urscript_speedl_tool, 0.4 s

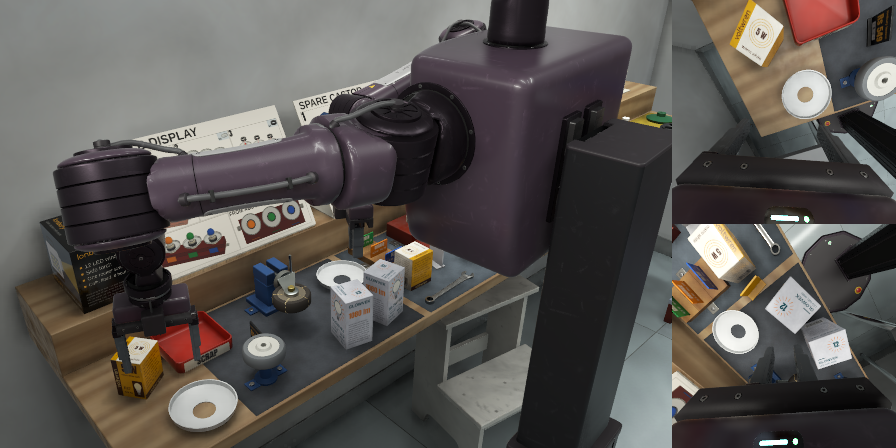R 35 647 1110, 0 100 0, 18 0 -98, 27. L -286 657 781, 1 100 0, 96 0 27, 97. Base. Camera 810, 0 47 88, 100 1 0

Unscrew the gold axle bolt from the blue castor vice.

speedl(in_tool([-0.263, 0.068, 0.045, 0.00, -0.01, 0.62]), a=5) # right
rq_move(191) # right
speedl(in_tool([0.000, 0.000, 0.000, 0.00, 0.00, 0.00]), a=5) # left
rq_move(30) # left
set_base([0.000, 0.000, 0.000])
